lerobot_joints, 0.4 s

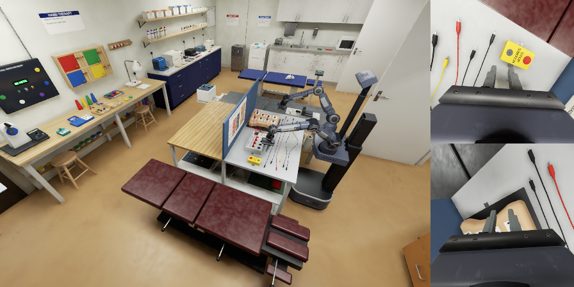R joints -6 42 -7 74 -43 56 -44, 626 -299 147, 25 -34 -91, -85 36 -37, 26. L joints 18 46 -4 49 -26 68 -86, 607 501 146, 11 21 -97, 93 32 17, 26. Torso joints 522. Base. Camera 474 1802 1270, 34 -69 -64, -90 -43 -2
{"right_j1.pos": -6.4, "right_j2.pos": 41.8, "right_j3.pos": -7.2, "right_j4.pos": 73.8, "right_j5.pos": -43.2, "right_j6.pos": 56.0, "right_j7.pos": -43.6, "right_grip.pos": 23, "left_j1.pos": 18.4, "left_j2.pos": 45.9, "left_j3.pos": -4.5, "left_j4.pos": 48.9, "left_j5.pos": -25.6, "left_j6.pos": 68.4, "left_j7.pos": -86.3, "left_grip.pos": 23, "t1.pos": 522.4, "forward.pos": 0.0, "left.pos": 0.0, "turn_left.pos": 0.0}

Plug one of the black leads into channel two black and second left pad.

{"right_j1.pos": -8.9, "right_j2.pos": 40.6, "right_j3.pos": -9.9, "right_j4.pos": 83.3, "right_j5.pos": -52.4, "right_j6.pos": 56.2, "right_j7.pos": -48.1, "right_grip.pos": 23, "left_j1.pos": 16.3, "left_j2.pos": 45.5, "left_j3.pos": -9.4, "left_j4.pos": 55.6, "left_j5.pos": -34.0, "left_j6.pos": 62.5, "left_j7.pos": -86.8, "left_grip.pos": 23, "t1.pos": 522.4, "forward.pos": -0.1, "left.pos": 0.0, "turn_left.pos": 0.0}
